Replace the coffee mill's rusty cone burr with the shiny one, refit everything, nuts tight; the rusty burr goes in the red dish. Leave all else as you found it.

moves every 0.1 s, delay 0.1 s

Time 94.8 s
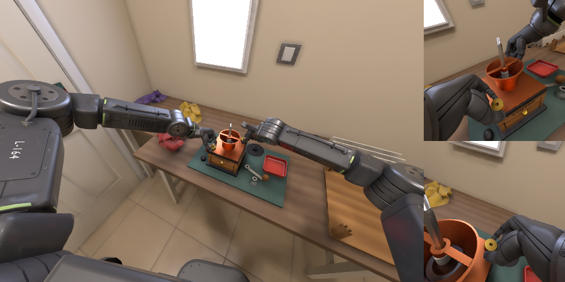C545 R537611365460590517540500592013t513520604i513556605m505536562r492534555l482533550e601570284 L502611354537590478450500414014t513481605i513445606m505464562r492466556l482468550e414540309

R501500500499466500500t501509498i501493498m500500499r500500499l500500499 L499501495500468501500t501484496i502515495
R500499501499455500500t501515497i502488496m500500497r500500497l501500498 L499499495500456500500t501487497i502516495m500500497l501500498
R500499503500448500500t500514496i502485495 L500499496501447499500m500500497r500500498l500500498
R500498504501445501500i502484495m500500497l501500498 L500498496502444499500r500500498l500500498e527515515
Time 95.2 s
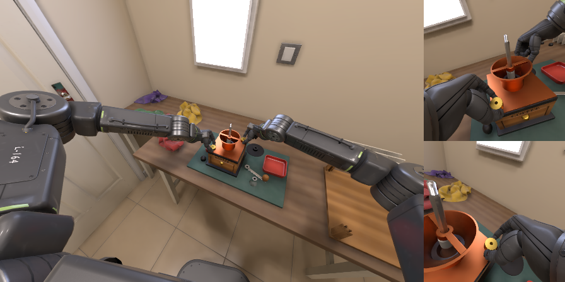C545 R537611365458591499501502600010t514523604i513555605m505536560r492534553l482533549e602567283 L501611353542591492485498401010t511476604i513444606m505463559r492466553l483467547e412547310

R499498504501445502500m500500497r500500498l501500498 L500499496502445499500t503489497m500500497r499500498l500500498e541502519
R498498502501447502500t500513496r500500498 L501499495501449500500r499500498l500500498e554488520
R498498501501456502500t499515496m500500497r500500498l500500498 L501499496501458500500e551484516
R498498499501469502500t499512497i502490497 L501499496501470501500t502490497i502512496m500500499e543475510
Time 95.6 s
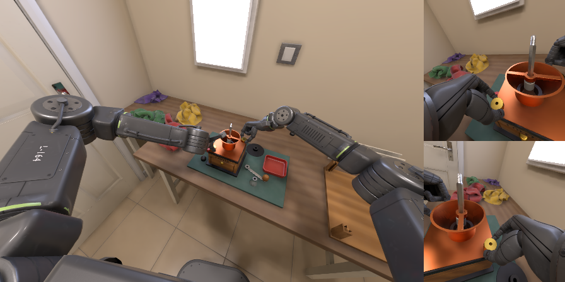C545 R537611366466590474442501581010t514522604i513553605m505536557r492534551l483533546e591570291 L502611353539590520546499411010t512477604i513445606m505463555r491466550l482467545e427545316

R499498498500488501500t500504499i501497499m500500501r500500501l500500501 L500498497501489501500t501497499i501504499e523478503
R501498497500507500500t500499500i500501500 L500498498500507501500t500501500i500499500m500500501r500500501l500500501
R502498497500528499500i500501500 L499498500500526501500
R502498496500543499500t500498500i500501500 L499499501500541501500t501502500i500499500e461494487
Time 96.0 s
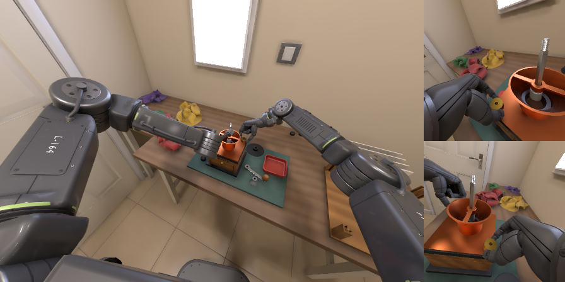C545 R537611366468590471433501574012t514521604i513555605m505536557r492534552l483533547e591570290 L501610353537590524555500417013t512478604i513443606m505463555r491466550l482467545e429540316

R501498494500552500500t500497500i500502500 L499499502500551500500t500503500i500499500
R500499493501555501500t500495500i500505500m500500501e530492479 L499499502500555500500t500506500i500494500m500500501r500500501l501500501e461499484
R499499493501554502500t499497500i499506500m500500502r500500502l500500501e516500487 L499499502499555500500t500505500m500499503r500500502l501501502e469501486
R498499495502552502500t499503500i500498500m500500505r500500504l500500503 L498500502499552500500t501498500i500505499m500500506r500500505l500501504e485496492
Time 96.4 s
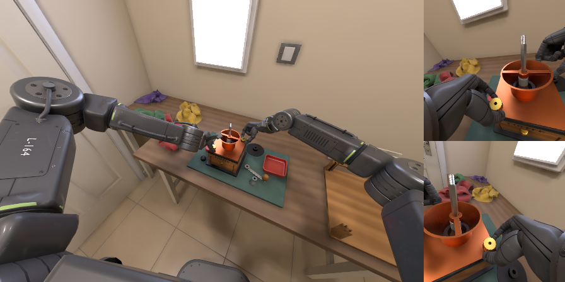C545 R538611366459591493487501599018t514517604i513559605m505536558r492534552l483533547e603567283 L502611353543590500501499400019t512483604i513439606m505463556r492466551l482467546e416539311

R499497498502545502500t499506500i500495500m500500504 L500498503500544499500t501494500i500507499r500500504e497493497
R500497499502536501500t499506500 L501496504502534498500e502495500
R500498499501523501500t500505500i500495500 L502496502502521497500i500500499e501503501
Rt500500499i500495500 Lt500500501i500498500e499507501
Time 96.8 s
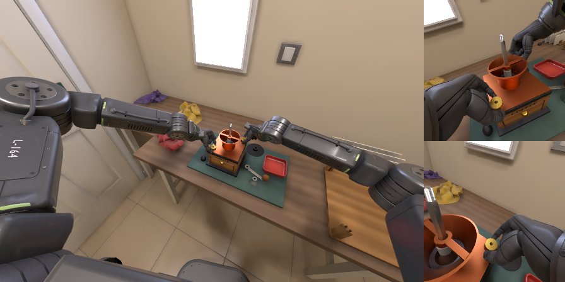C545 R537610365459590516536500593013t512521605i513557606m505536562r492534556l482533550e601570283 L502611353537590479453499412013t513479604i513443605m505464562r492466555l482468550e415537310

Rt501505499i500495499r500500499 Lt500496499i500505499e498509501
R500500499500499499500t502511497i502490496m500500498r500500497l500500498 L500500499500499500500t501490498i501512498m500500498r500500498l501499498e496509500
R501499499500492499500t502517496i502485495m500500497 L500501498500492501500t501485496i502515496m500500497e497508500
R501499500500483500500 L499500497500484501500r500500497
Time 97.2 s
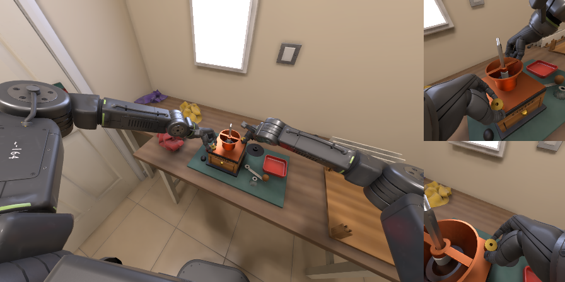C545 R537611365460590518541500591011t512522604i513555605m505536561r492534554l482533549e601570284 L502610354538590478449500414012t513479604i513446605m505464561r492466555l482467549e414540310

R501500501499469500500t502515496m500500497r499500498l501500498 L499501496500470501500t501484496i502513496m500500497l501500498
R501500502499457500500m500500497r499500498 L499500496500458500500t501485496r500500498
R500499503500449500500r500500498l501500498 L499499497501448499500t502487497m500500497r500500498l500500498
R500499503501445501500m500500497r500500498l500500498 L499499497502444499500r500500498l500500498e524515514
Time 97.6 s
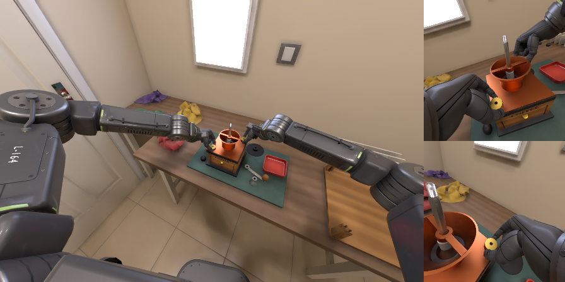C545 R537611366458591500504502600010t514523604i512555605m506536558r491534552l483533547e603567283 L501611353542591491482498402010t512477604i514445605m505463557r492466552l483467547e412547310

R499499503501445501500 L500499496502445499500e540504519
R498499503501446502500t499514496m500500497r500500498l500500498 L501500495501448500500m500500498r500500498l500500498e551488520
R498499501501454502500 L501500496501456500500e551485517
R498498500500466502500t498512496i502488496 L501500496500467501500t501488497i501512497m500500498e545477511
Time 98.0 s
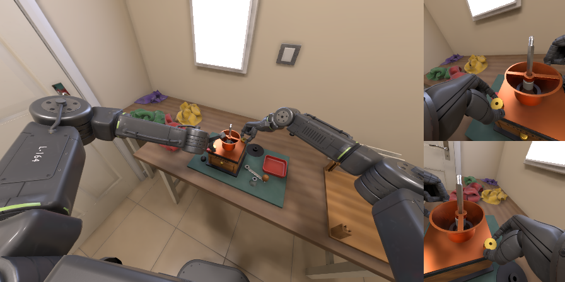C545 R537611366465590475444501583010t515523605i513554605m506537554r492534549l482533545e592570290 L502611353540590519544499410011t513478604i514445605m505463555r492467550l482467544e426546316

R499498499500485501500t499505499i501495499m500500501 L500499497500485501500t500495499i500505499m500500501e527478504
R500499498500503500500t501500500i500501500r500500501l500500501 L500499498500503501500t500501500i500499500r500500501l500500501
R501499497500524499500t500499500i500502500 L499499500500523501500
R502499496500540499500t500499500i500502500 L499499501500539501500t500502500i500499500e463494488
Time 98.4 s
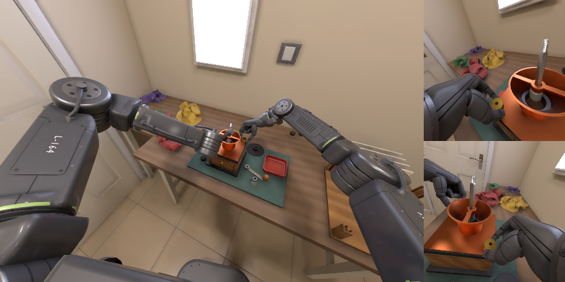C545 R537610366469590470432500573012t515521605i513556605m506536555r492534549l482533545e590570291 L502610353536590525557500418013t513479605i513444605m505463555r492467549l482467544e430539316

R501499495500551500500t500498500i500502500 L498500502500550500500t500503500i500499500
R500499493501555501500t500496500i500504500e533490477 L498499502500555500500t500505500i500496500
R498499493501555502500t499495500i500505500m500500504r500500502l500500502e519497485 L499499502499555500500i500495500m500500503r500500503l500500502e467501486
R498498494501553502500t498502500i500499500m500500507r500500505l500500505e505505494 L499499502499554500500t500498500i499501500m500500507r500500506l500500505e480499490
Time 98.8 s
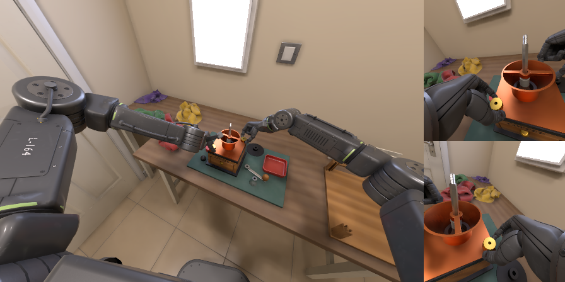C545 R538611366459591492484502599017t515518605i513560605m506537555r492534550l482533545e603567283 L502611353542591501504499400018t513482605i513441605m505463556r492467550l482467545e417538311

R499497497502547502500t498506500i500495500r500500505e496508501 L500499503500546499500t500494500i499505500e494497496
R500497499502538501500 L501497504502536497500e501498500
R500498499502525500500t500506500i500499500 L502496503502523497500t500495500i500501500e501502501
Rt500503499i500497499 Lt500495500e499506501
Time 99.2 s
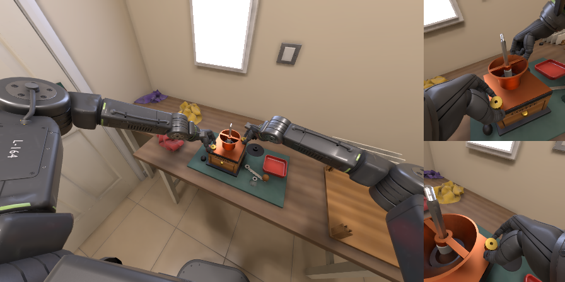C545 R537611365459590515535500594013t512521605i513557606m506536562r492534555l482533550e602570283 L502611353538590479454499411012t513478605i512443606m505464562r492467556l482467550e415538310

Rt501508498i501492498m500500499r500500499l500500499 Lt500496499i501505499r500500499
Rt502514496i502487496m500500497r500500497l501500498 Lt501490497i502512497m500500498r500500498l501500499e497508500
R501499501499494500500t502516496i502485496 L500500499500494500500t501485495i502516495m500500497r500500497l501500498e495509499
R501499501500486500500t502516495m500500497l501500498 L499500498500486501500t502484495
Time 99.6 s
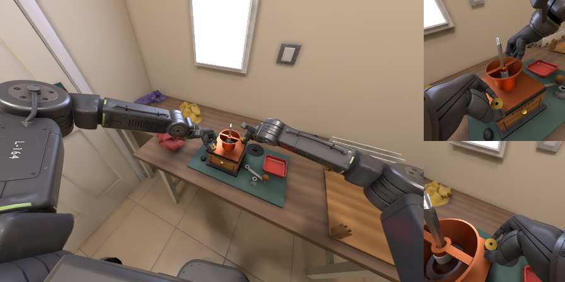C545 R537611365461590518541499591011t512522605i513555605m506537560r492534553l482533549e601570284 L502611354537590477448500414011t513478605i513446605m505463561r492467555l482467549e414540310

R500500501499472500500i502487496m500500497r500500498l500500498 L499500496500473501500m500500497r500500497l500500498
R500500501499459500500r500500498 L499500496500460501500l500500498
R500500502499449500500m500500497r500500498l500500498 L499499496501450499500i502515496m500500497r500500498
R500499504501445501500 L499499496502445499500r500500498l500500498e519519512
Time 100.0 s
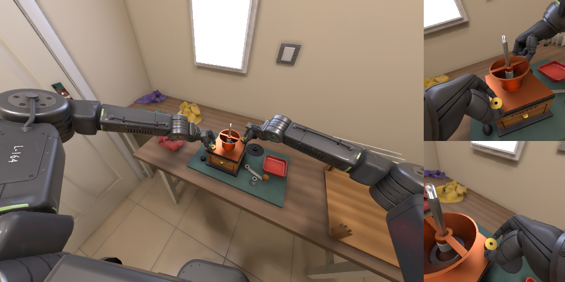C545 R537611365458591502507502600010t513524604i513556605m506537557r492534551l482533546e603567283 L501611353541591490479498402009t512476604i513445605m505463558r492467551l482467547e412546310

R499499504501445501500t501513496i502485496m500500498r500500498l500501498 L500498496502445499500e534508517
R498499504501446502500 L501499496501446500500m500500498r500500498l500499498e551491521
R497498502501453502500t500515496i502487496m500501498r500501498l500501498 L501499496501454500500e552484518
R497498500501463502500 L501499496500464500500e549478513
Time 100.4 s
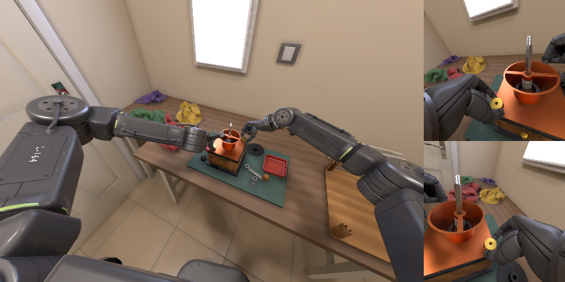C545 R537610366465591476446501584011t514522604i513554605m506537554r492534549l482534544e592570290 L502610353540590518542499409010t512476604i512445605m505463555r492467549l482466544e425546316

R497499498500476501500 L500499497500477501500m500499498r500499499l500499499e536480507
hold
R499499497500495500500r499501499l500501499
Rt500514496i502490497
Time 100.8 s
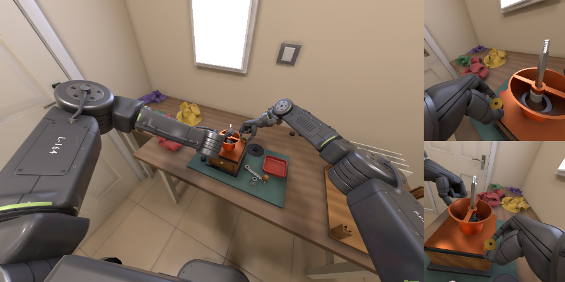C545 R537611366471590468426500567011t513522605i513555605m506538553r492534548l482534543e585569294 L502611353533590528564500423010t511476604i512445605m505462553r492466548l482465543e434541317

Rt499509498i501494499 Lr499499499l500500499
Rt500507498i501495499r500501500l500500501 L499499498500500500500
R499499498m500500501r500501501
Rr500500501
Lr500499500
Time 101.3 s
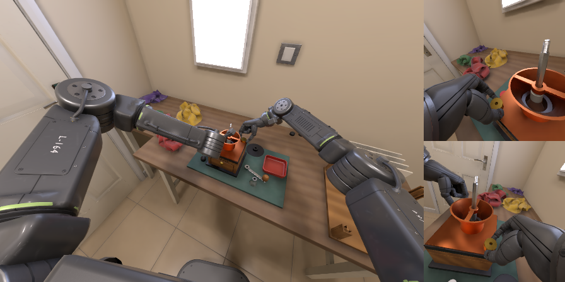C545 R537611366471590468425500566012t512522604i513556605m506538553r491536548l481535543e585569294 L501611353533590528564500423010t512476604i512445605m505462553r491465547l482465543e434541317

R498499497
hold
hold
Rt501508498i501493498m500500501
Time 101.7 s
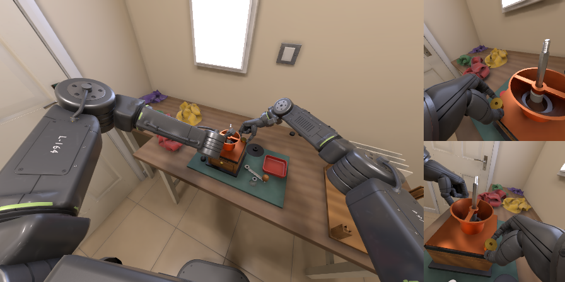C545 R537611366471590468425500566012t512522604i513556605m506538554r491535548l481535544e585569293 L501611353533590528564500423010t512476604i512445605m505462553r491464547l482465542e434541317

Rt501510498i501492498
Rt501511498i501490498m500500499
R499499498500501500500t501508498i501493498m500500499 L499499498500501500500t503490498i502511497
R500499498500508500500t500502500i500498500 L499499498500507500500t501497499i501503499
